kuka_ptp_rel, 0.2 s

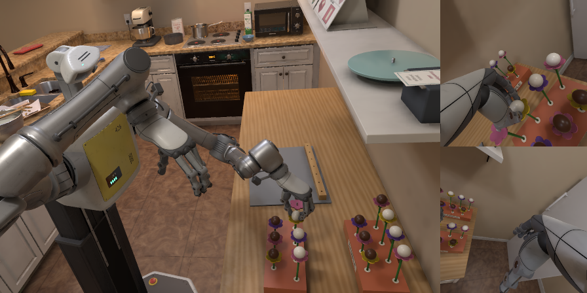R joints 111 76 -65 120 -88 103 -95, 462 -200 1348, 0 0 -100, 95 -32 0, 104, tips 9 -10 133, 25 112 135, 7 113 135, -11 113 131. L joints 42 26 -39 106 24 -87 44, 679 96 992, 2 0 -100, -98 21 -2, 19, tips 15 -29 134, 26 -65 135, 6 -64 134, -11 -46 60. Torso joints 800. Base. Camera 754 -713 1776, -31 79 -53, 95 30 -11

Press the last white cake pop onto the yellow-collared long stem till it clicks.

L: PTP_REL {A1 0.60, A2 0.04, A3 0.38, A4 0.56, A5 0.50, A6 -1.04, A7 0.07}
L: GRIP(4.1)
